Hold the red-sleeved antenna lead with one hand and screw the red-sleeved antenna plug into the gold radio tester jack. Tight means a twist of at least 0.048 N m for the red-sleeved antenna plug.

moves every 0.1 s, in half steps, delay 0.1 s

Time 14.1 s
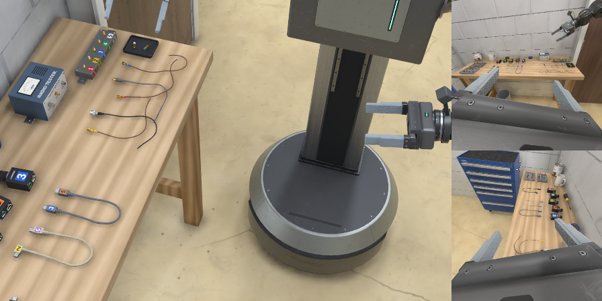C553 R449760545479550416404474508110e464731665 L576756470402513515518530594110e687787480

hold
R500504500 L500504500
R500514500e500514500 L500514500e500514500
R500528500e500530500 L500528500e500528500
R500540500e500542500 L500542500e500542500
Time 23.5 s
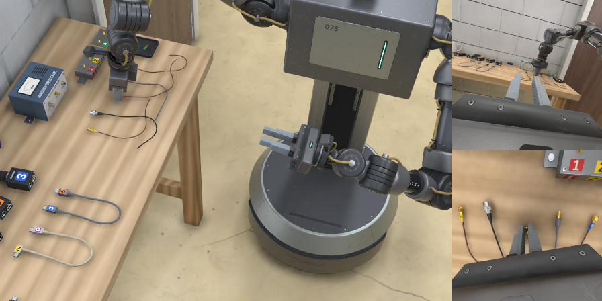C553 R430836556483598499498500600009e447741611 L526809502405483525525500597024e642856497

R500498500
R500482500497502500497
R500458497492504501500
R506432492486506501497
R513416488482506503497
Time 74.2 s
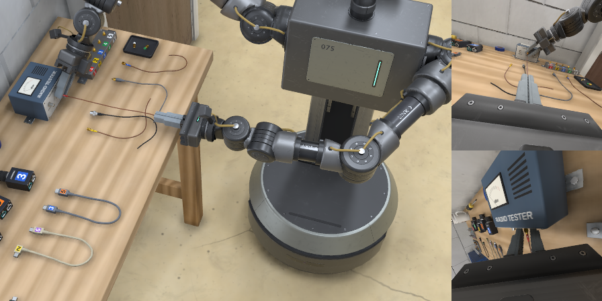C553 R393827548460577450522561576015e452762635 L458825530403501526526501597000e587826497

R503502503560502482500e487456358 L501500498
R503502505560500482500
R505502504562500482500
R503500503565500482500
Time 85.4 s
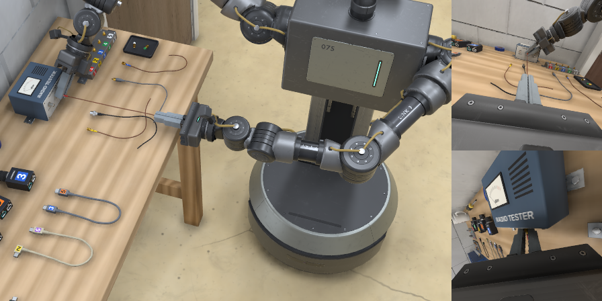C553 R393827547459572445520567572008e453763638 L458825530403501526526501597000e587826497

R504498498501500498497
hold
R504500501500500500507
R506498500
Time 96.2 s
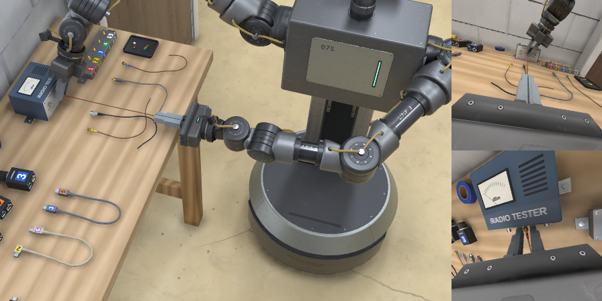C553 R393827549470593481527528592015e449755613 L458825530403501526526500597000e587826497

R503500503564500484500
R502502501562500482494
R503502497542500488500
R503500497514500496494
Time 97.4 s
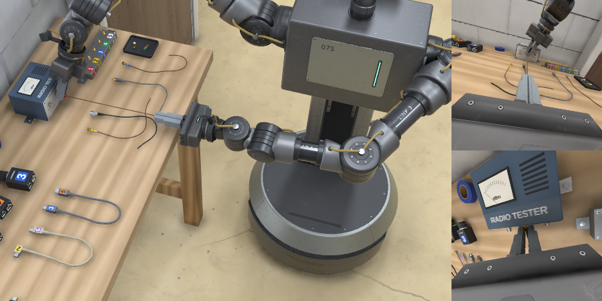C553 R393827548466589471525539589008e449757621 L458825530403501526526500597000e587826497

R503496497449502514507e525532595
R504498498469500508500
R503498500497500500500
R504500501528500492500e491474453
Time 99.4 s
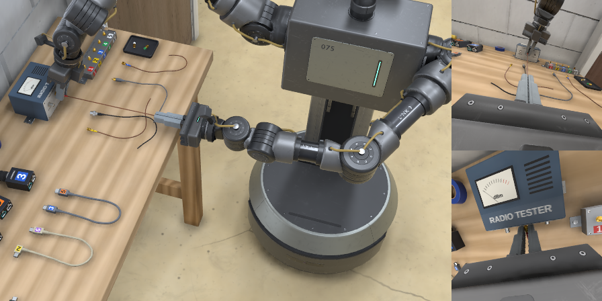C553 R393827548470594486527522594008e449753608 L458825530403501526526500597000e587826497

R500498497440500518500e516548632
R503498497442500516500e525540613
R503498497458502509500
hold
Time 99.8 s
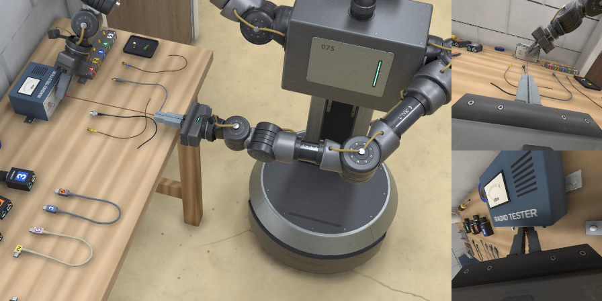C553 R393827547459576449521562575008e452763636 L458825530403501526526500597000e587826497

hold
R504500498500500500497
hold
hold
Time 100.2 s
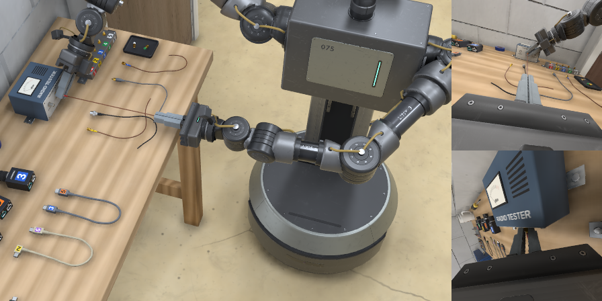C553 R393827547458571443520568570008e453765640 L458825530403501526526500597000e587826497

R503500500500500500507
R503500500503500500500
R504500501521500494500
R503500503543500487500e485458419
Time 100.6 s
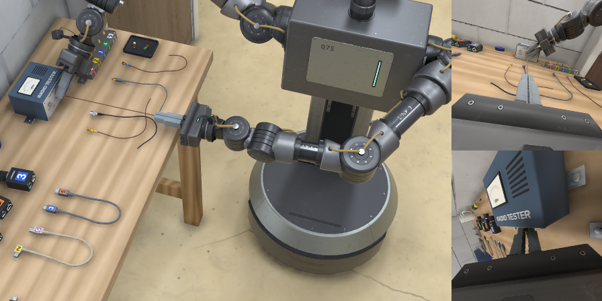C553 R393827547458571443520568570008e453765640 L458825530403501526526500597000e587826497

R502498501555500484500e481452387
R502500501560500482500e484456368
R503502503561500484500e494454350
R503502503561500484500
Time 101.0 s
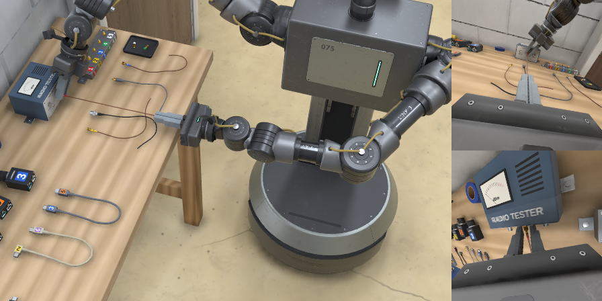C553 R393827548467590472526537589015e450756620 L458825530403501526526500597000e587826497

R503500503562500482500
R503500503565500482500
R504500501558500484494
R503502497535500490500
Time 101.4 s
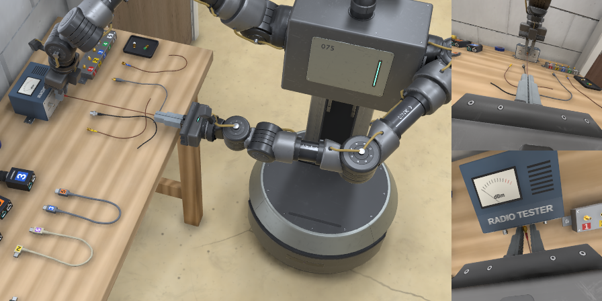C553 R394827549479597515528491596015e454748581 L458825530403501526526500597000e587826497

R502500501507500498494
R499498504472500508495
R497500500446500514500
R497498500435500518500
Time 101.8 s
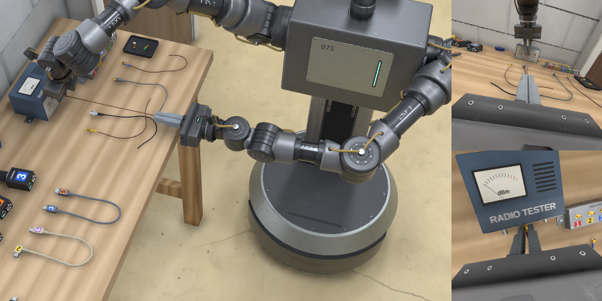C553 R394827548481596523528483595008e455750573 L458825530403501526526500597000e587826497

R498498499436500519497
R500498497439502519500e480556678
R500498497440500518497e497556658
R500496497442500516497e512550637
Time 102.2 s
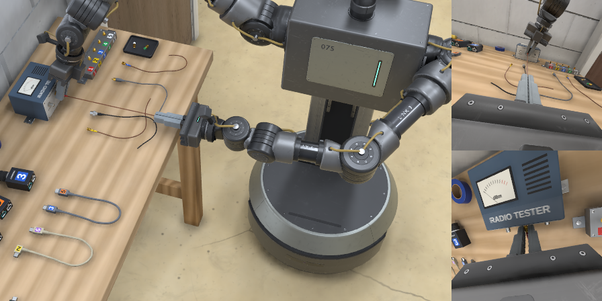C553 R393827548468592479526530592008e449756614 L458825530403501526526500597000e587826497

R500496497440500515500e524542620
R503498497450502513507e526530590
R503498500474502506500
R503500500504500498500e498498496
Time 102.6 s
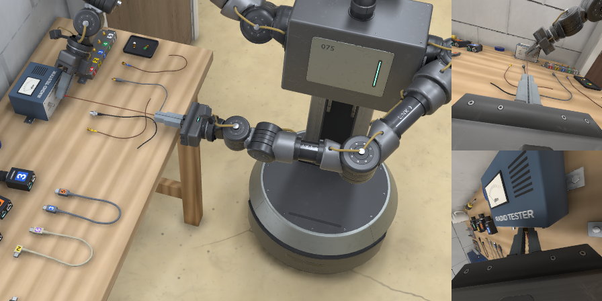C553 R393827547459572445520567572008e452765639 L458825530403501526526501597000e587826497

R503498500533500492500e487470441
R504500501551500486500e483450399
R504502501558500484500e483450375
R504502501560500482500e486456359
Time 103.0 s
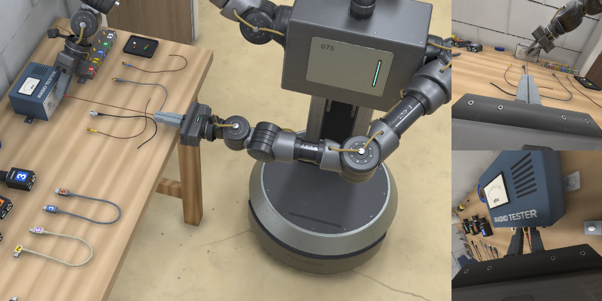C553 R393827548462583458523552582015e451760630 L458825530403501526526500597000e587826497

R503502503560502482500
R503502503562502482500
R503498503565500482500
R504500501565500482493
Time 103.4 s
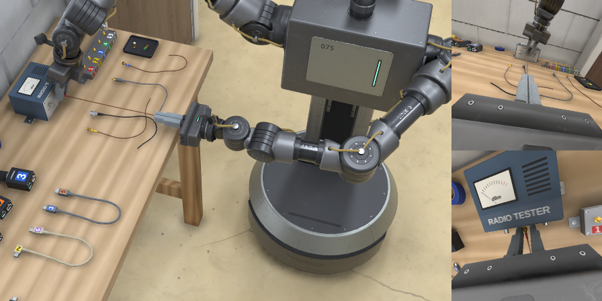C553 R393827549474597497528510595015e451749598 L458825530403501526526500597000e587826497

R504502498547500488500
R501502498524500494500
R499498504487500502496
R499500502456500512500
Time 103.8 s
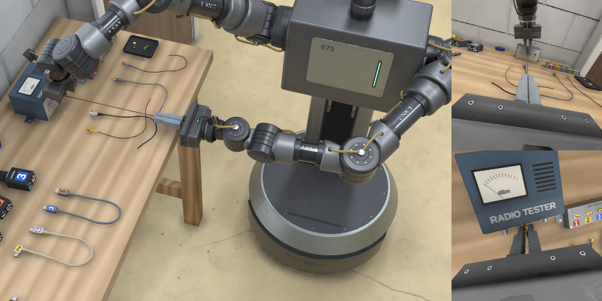C553 R394827549484594530528475593008e457751565 L458825530403501526526500597000e587826497

R497498500438498518500
R498498499436500519497
R498498499439500519500
R500498497442500516500e487560663
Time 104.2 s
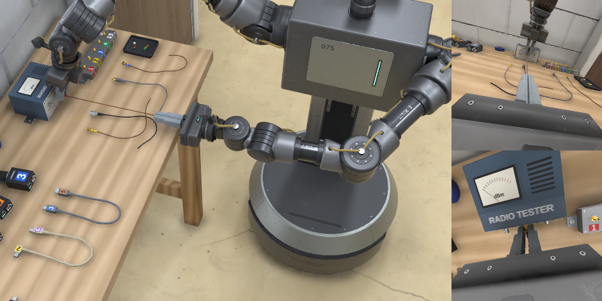C553 R393827548473596494527514595008e450751601 L458825530403501526526500597000e587825497

R501498498442500516500e504554643
R500496497443502514497e517544625
R503496497443502514500e526538609
R503498497461500509500
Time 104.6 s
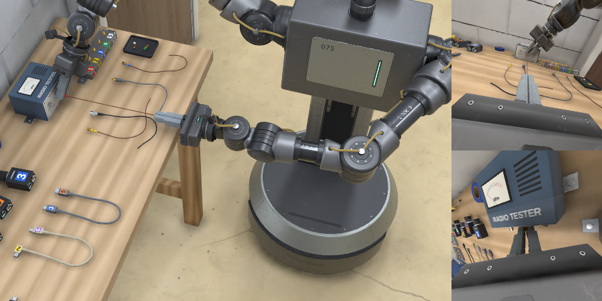C553 R393827547462582456523554581008e450762631 L458825530403501526526500597000e587825497

R503498500483500504500
hold
hold
hold
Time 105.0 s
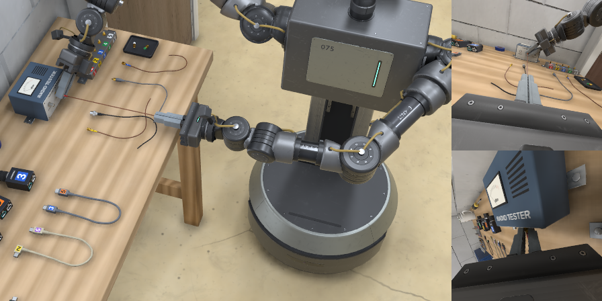C553 R393827547458570443520569570008e453766641 L458825530403501526526500597000e587826497

hold
R503498500500500500507
R503498500503500500500
R503500503521500494500
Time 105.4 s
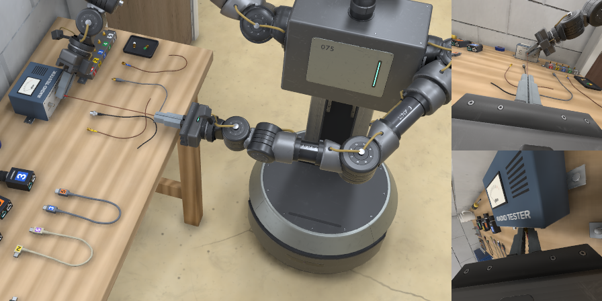C553 R393827547458571443520569570010e452766641 L458825530403501526526500597000e587826497

R503500503544500488500e485456419
R502500501555500484500e481450387
R503502500557500483500
R503502503555500484500e503442358
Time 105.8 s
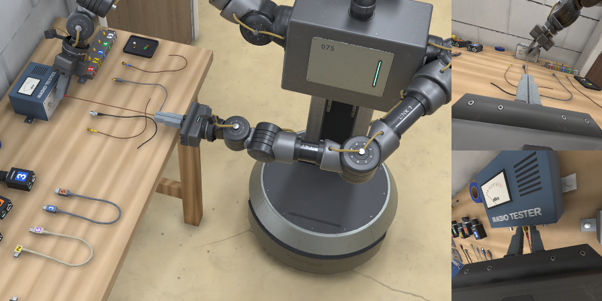C553 R393827548465588467525543587015e450759627 L458825530403501526526500597000e587826497

R503498503555500484500
R503500503558500484500
R502500504565500482500
R504502501564500484494
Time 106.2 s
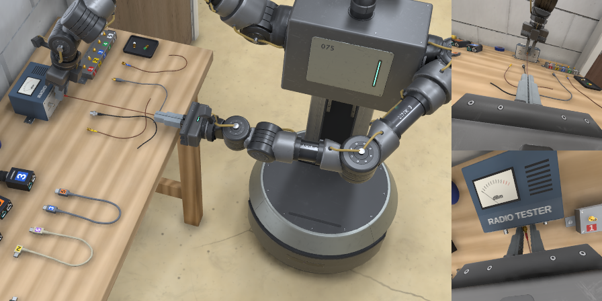C553 R394827549477597506528501596015e452748595 L458825530403501526526501597000e587826497

R503500497543500489500
R501500498514500496494
R499498502476500506497
R499500502447500516500
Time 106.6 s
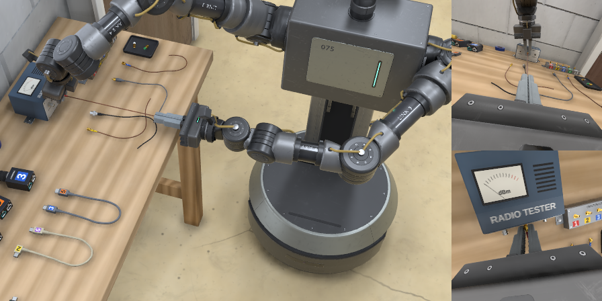C553 R394827549483594528527477593008e458751565 L458825530403501526526500597000e587826497

R500500500433500520497
R498498499433500520497e467528708
R500498497435500518497e485540684
R500498497436500516500e503542663
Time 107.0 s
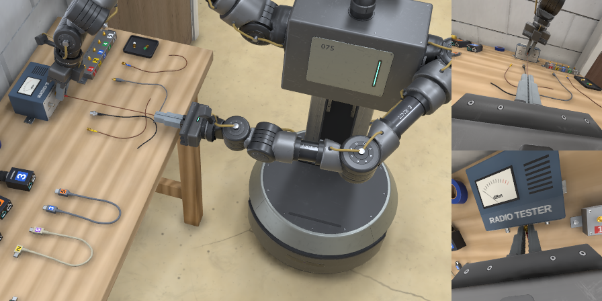C553 R393827548470594485527524593008e451750604 L458825530403501526526500597000e587826497

R500496497435500518497e516544645
R500496497436500516507e523542624
R503496497456502512500
R503498500480502504500
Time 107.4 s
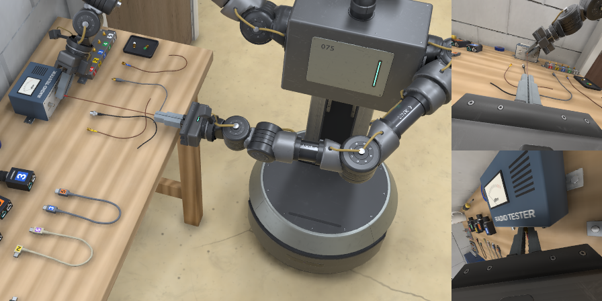C553 R393827547459573445521566573009e453759634 L458825530403501526526501597000e587826497

R503502500517500496500e494490476
R502502501544500488500e481474423
R503502503561500484500e477464386
R505502504564500481500e481462365
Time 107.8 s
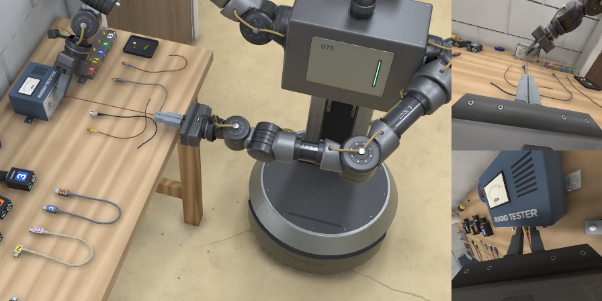C553 R393827547462582458523553582015e452759632 L458825530403501526526500597000e587826497

R503500505562500482500
R505500504562502482500e512454329
R503500503562500482500
R503502503567500480500
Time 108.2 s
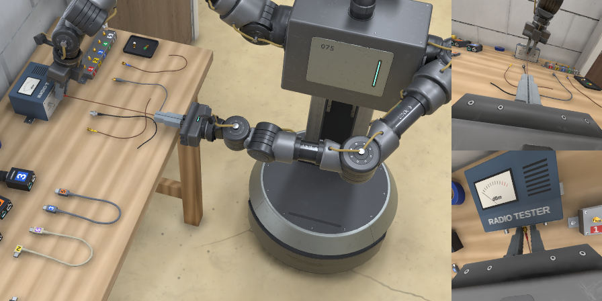C553 R394827549474597499528509596015e451750602 L458825530403501526526500597000e587826497

R503500500557500486493
R504500495533500492500
R502500501503500500500
R499498507468500510500
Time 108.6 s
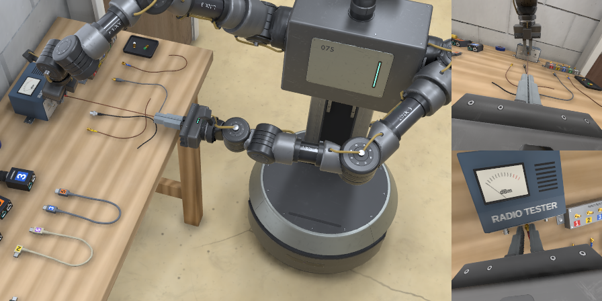C553 R394827549484594530527475593008e457751566 L458825529403501526526500597000e587826497

R497500500445500516497
R498498499435500518500
R498498499436500516497
R498498499439500516497e484552676
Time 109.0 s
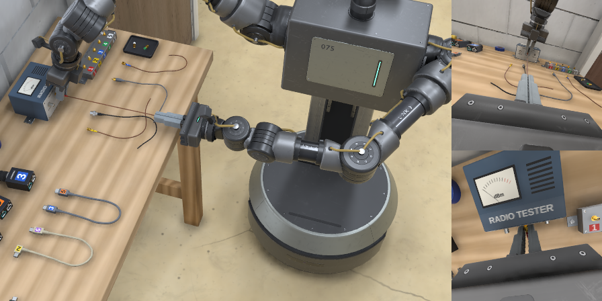C553 R393827548473596493527514595008e451750596 L458825530403501526526500597000e587826497

R500498497440502518500e503546650
R500498497440502518500e515544636
R503496497439500516497e524542620
R504498498456500512500
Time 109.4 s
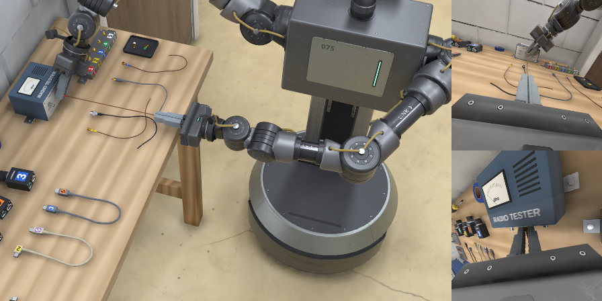C553 R393827547461580454523556580008e450760629 L458825530403501526526500597000e587825497

R504498498479502506500e511512536
R506498500496502502497
hold
hold
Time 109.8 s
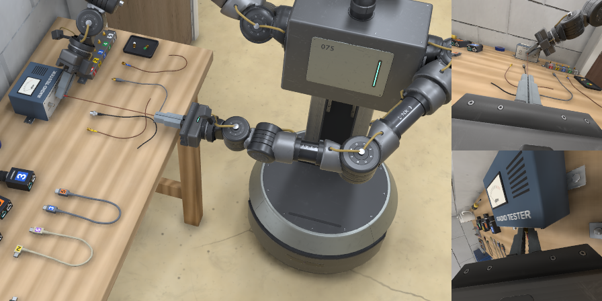C553 R393827547458571443520568570008e453764640 L458825530403501526526500597000e587825497

R504498498498500499507
R504498498501500498500
R503500500521500494500e488494468
R503500500543500487500e476484427
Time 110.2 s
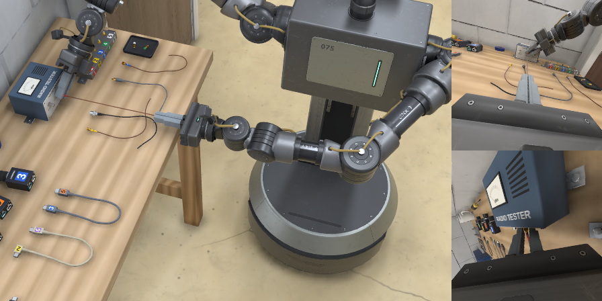C553 R393827547458572445521567571015e453764640 L458825530403501526526500597000e587825497

R503500500555500484500e471472392
R504502498558500484500e480462373
R504500501557500483500
R505500504557500483500
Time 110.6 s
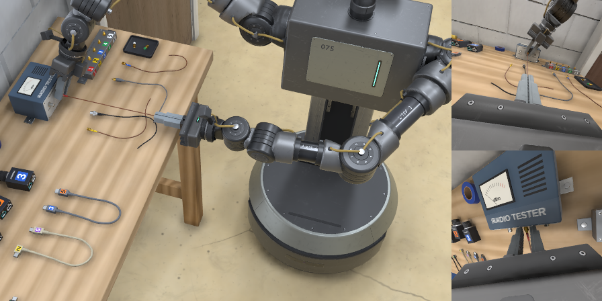C553 R393827548468592476526533591015e448758621 L458825530403501526526500597000e587826497

R503498503558500484500
R503500503562500482500
R503502500562500482494
R504502495543500489500
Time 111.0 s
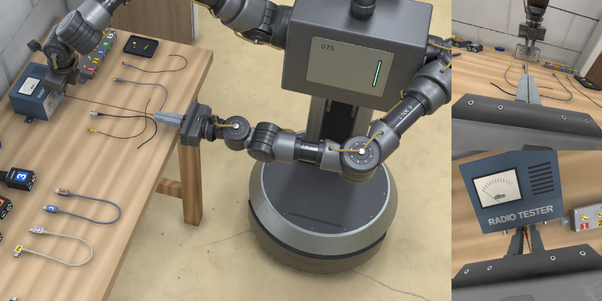C553 R393827549480596517528488595015e453749584 L458825530403501526526501597000e587826497

R504502498513500498494
R500498506476500506500
R497500500449500514497 L503498503
R498500499438500518500
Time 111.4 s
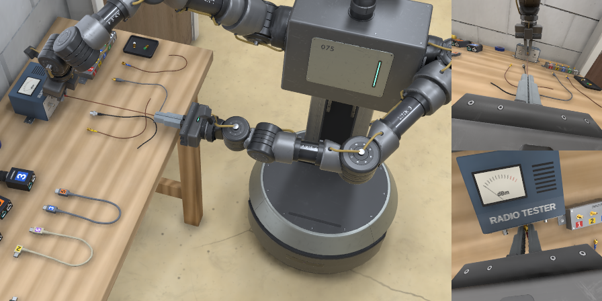C553 R394827549480596519528487595008e455750572 L458825530403501526526500597000e587826497

R500498497436500519497
R501498496438500518497e481548683
R501498496439500516497e497548658
R501496496440500515497e511548641
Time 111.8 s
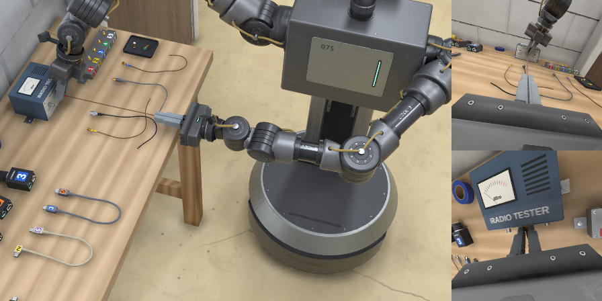C553 R393827548467591476526533591008e449755612 L458825530403501526526500597000e587826497

R501496496442500516500e521544623
R503498497449500514497e525532595
R504498498469500508500
R504498498
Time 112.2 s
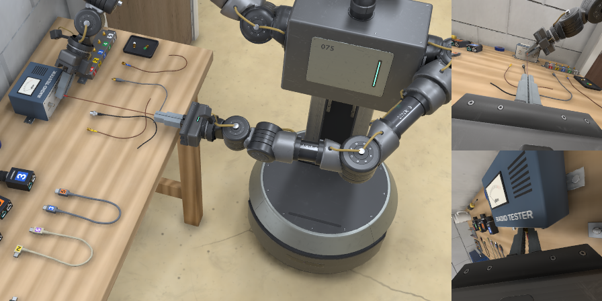C553 R393827547458571444520568571008e452764638 L458825530403501526526501597000e587826497

hold
hold
hold
R504498498500500500510
R504498498500500500507
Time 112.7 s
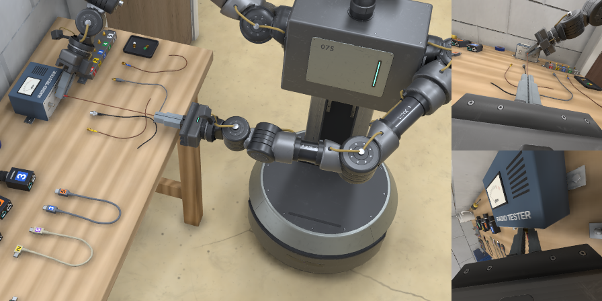C553 R393827547458571443520568570008e453764640 L458825530403501526526500597000e587826497

hold
hold
R500500500508500497500
R502500501528500492500e489474448
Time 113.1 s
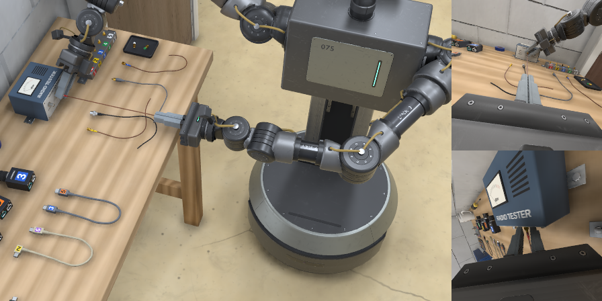C553 R393827547458571443520568570015e453764640 L458825530403501526526500597000e587826497

R503500503547500488500
R503500503557500486500e490442379
R502500501560500482500e493448357
R503502503561500481500
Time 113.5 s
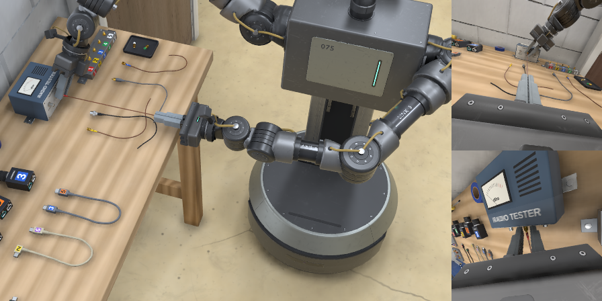C553 R393827548464587466525544586015e451755623 L458825530403501526526500597000e587826497

R503502503562500482500
R505500504564500484500
R503500503565500482500
R502500501560500482493
